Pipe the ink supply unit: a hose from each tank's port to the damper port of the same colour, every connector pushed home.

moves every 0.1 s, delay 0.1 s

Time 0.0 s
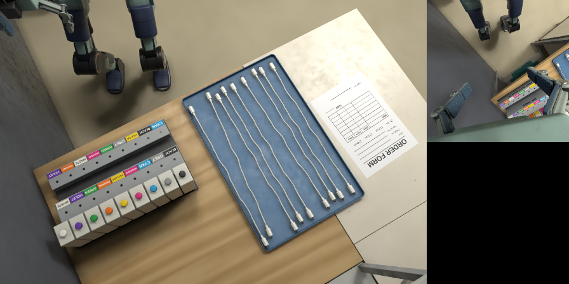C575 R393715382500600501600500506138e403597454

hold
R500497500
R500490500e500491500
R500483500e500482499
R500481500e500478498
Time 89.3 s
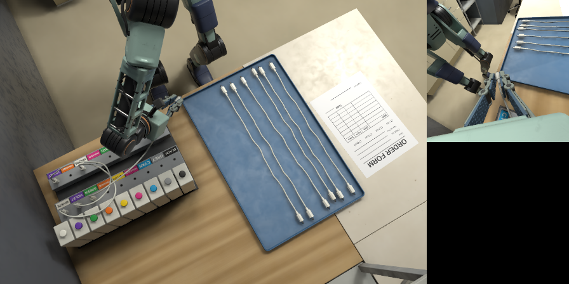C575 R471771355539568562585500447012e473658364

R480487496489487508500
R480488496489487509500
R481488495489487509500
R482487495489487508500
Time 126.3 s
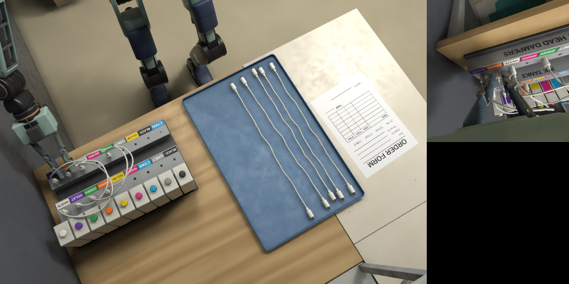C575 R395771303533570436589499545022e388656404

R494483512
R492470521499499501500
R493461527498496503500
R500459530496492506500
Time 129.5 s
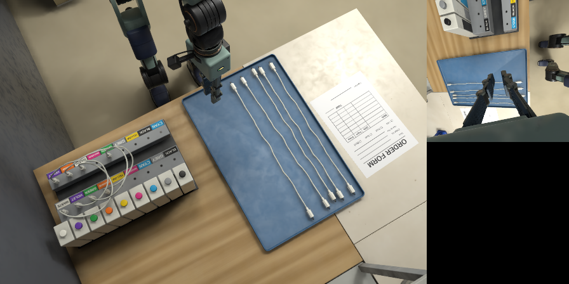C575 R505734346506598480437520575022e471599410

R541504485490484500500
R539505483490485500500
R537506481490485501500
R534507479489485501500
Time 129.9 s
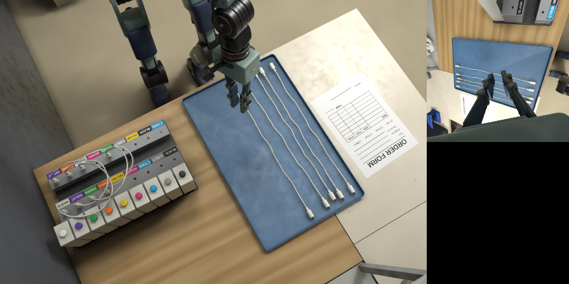C575 R520735339511595469423528558022e478601407

R533508477488485501515
R531509476488486502500
R529510474487486503500
R527512472487487504500
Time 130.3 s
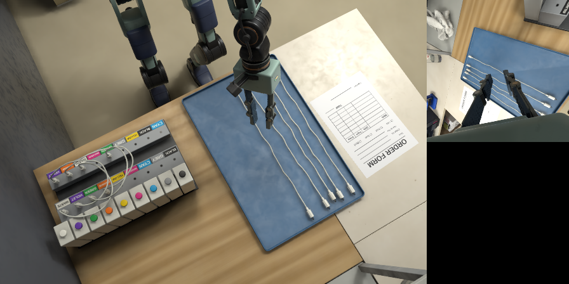C575 R534740329516589457412533534037e492607405

R526513470487487504500
R523513468486488504500
R521513467485488504500e556540515
R521513466485489504500e551546513
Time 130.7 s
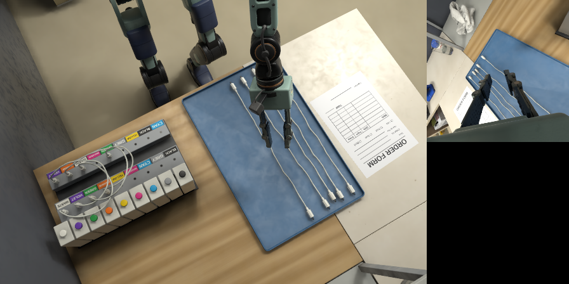C575 R546746314521579443405530507036e519623409

R519515465485489505500
R519515466485489505500
R520514466485488504500
R519514466485489504500
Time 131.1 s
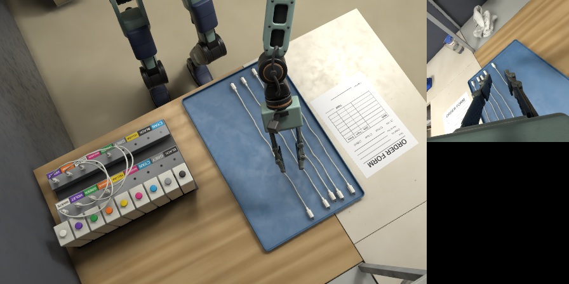C575 R554752301526570433404523487037e532640411

R518515465484489504500
R519515466485489504500
R519515466485489504500
R517518467485489504500
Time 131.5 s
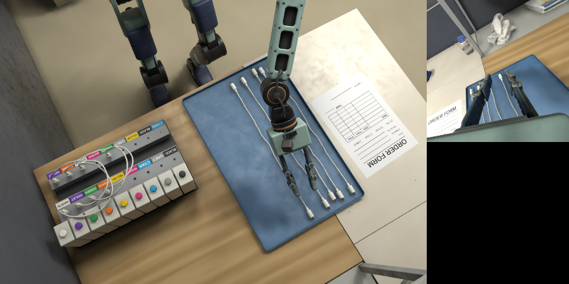C575 R564759284536555424407510464036e541672410

R515524470487490504500
R510529479491493502500
R504532489494497501500
R499526495
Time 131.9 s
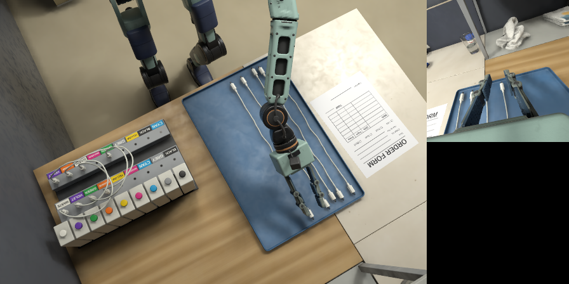C575 R569770276542547422412501453036e539690407

R498518498
R497509498
R498503499
hold
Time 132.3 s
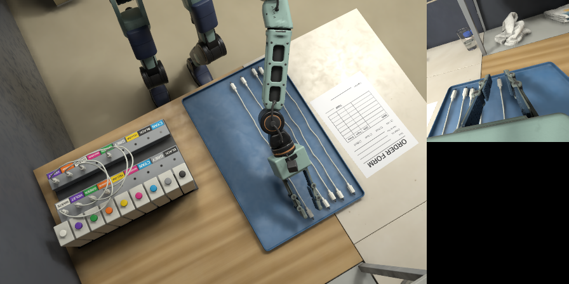C575 R569776275542545421412500453037e536700406

hold
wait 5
R500499499
hold
hold
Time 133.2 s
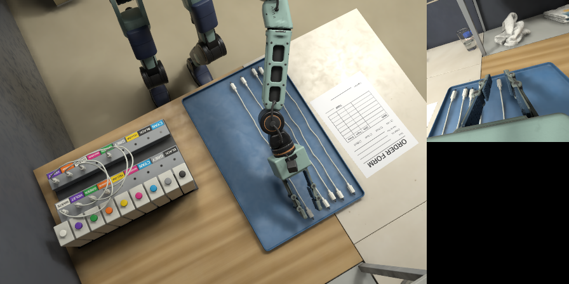C575 R569776275542545421412500453036e536700406

hold
R501505500500500500485
R502510500
R502512500501500500500
R501510500
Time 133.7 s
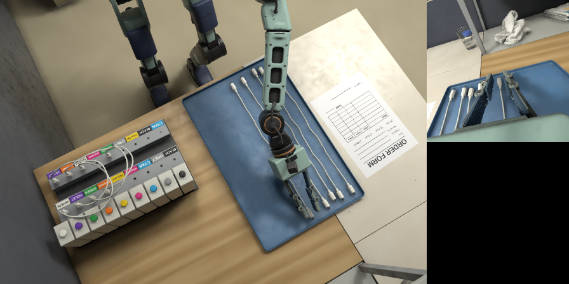C575 R569779275542546421412500453021e535701406

R501509500
R500509500
R500508500
R500506500
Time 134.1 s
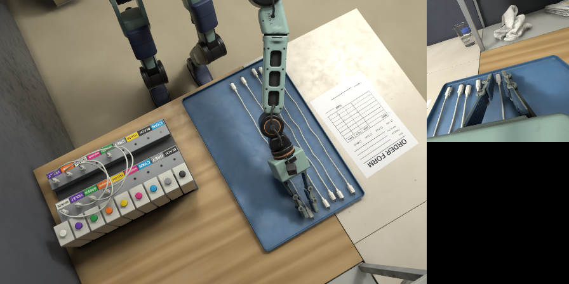C575 R570783275542546422412500453022e533705405

R500504500
hold
hold
R499502500500500500479
hold
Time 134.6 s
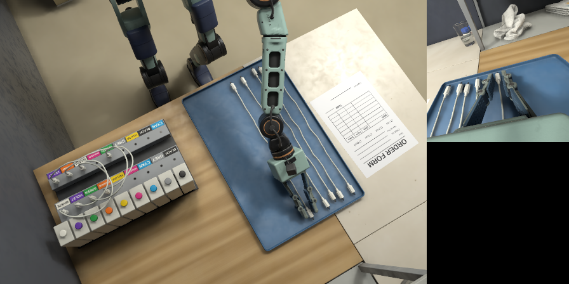C575 R570784275542546422412500453021e533706405

hold
hold
hold
hold
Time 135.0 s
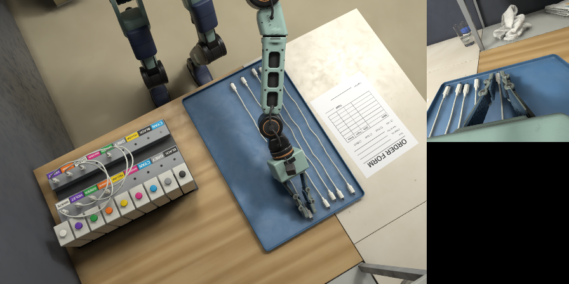C575 R569784275542545421412500453013e533706405

hold
hold
R501491501
R500481502501501499500
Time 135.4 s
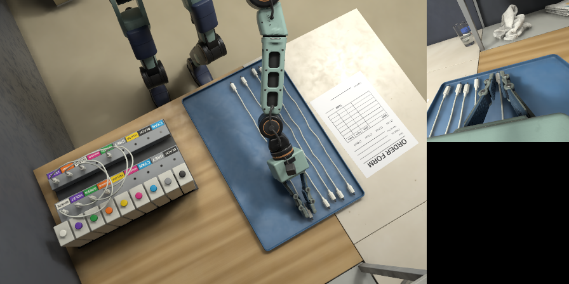C575 R569784275542546421412500453012e534705405

R494472507503505496500
R487470514504509493500
R483473519506512490500
R481476521506514489500
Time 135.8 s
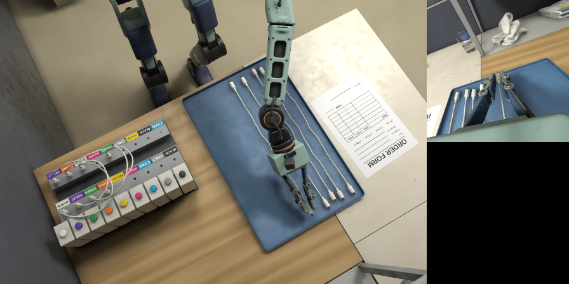C575 R567773278539546420409507459012e539695409

R480479522507515489500
R480480523507515489500e510460517
R479479523507515489500e506460513
R480479522507515489500e503458513
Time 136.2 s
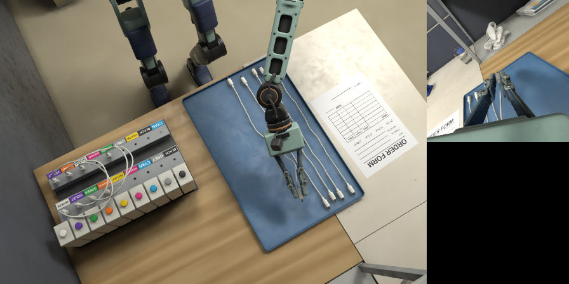C575 R557762289529548417405528483012e545675419

R480479522507515488500e501461513
R480479523507514489500e499461514
R479479522507514489500e496460512
R480479522507515489500e493459510
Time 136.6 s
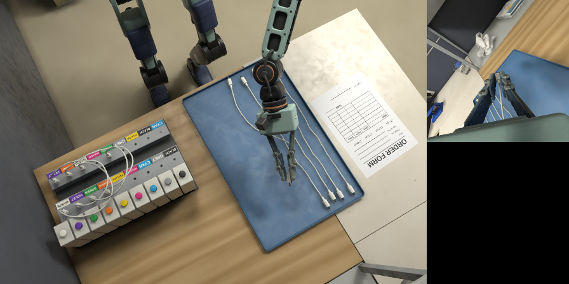C575 R550754298521551417410543504012e546662424

R479479522507515489500e491459511
R480480521506515489500e489462510
R480482519506515489500e487464508
R480484519507515489500e486466507
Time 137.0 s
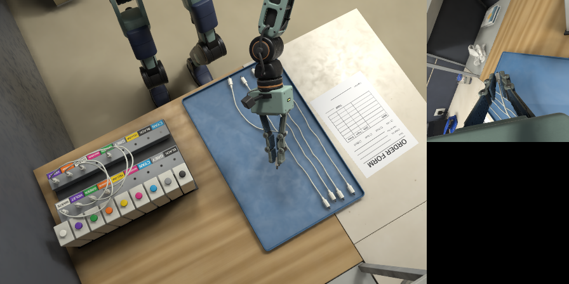C575 R541745308512556418421556527012e542645428

R481486517507514489500
R482487515506514489500
R482489513506514489500
R481491513506514488500
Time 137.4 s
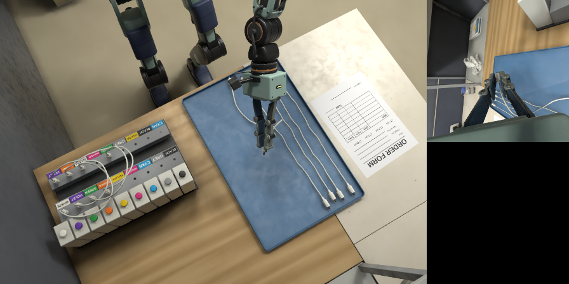C575 R533739316505562422440564548012e536631431

R481494511507515488500
R482495510507514489500
R482497509507514489500
R482498508506514489500
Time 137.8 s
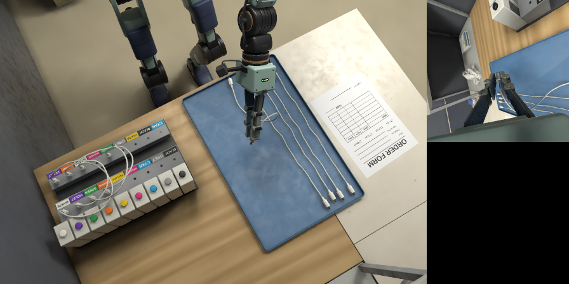C575 R525736321500569428464567565012e528621430

R482500507506514489500
R483501506507514489500
R483502504507514489500
R483503503506514489500
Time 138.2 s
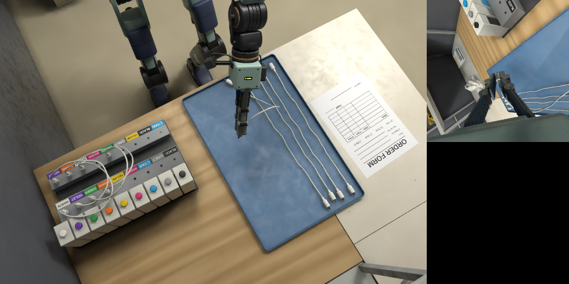C575 R516736325498577436495564577012e517612424

R483505503506514489500
R483506502507515489500
R483507501507514488500
R483508501506514488500
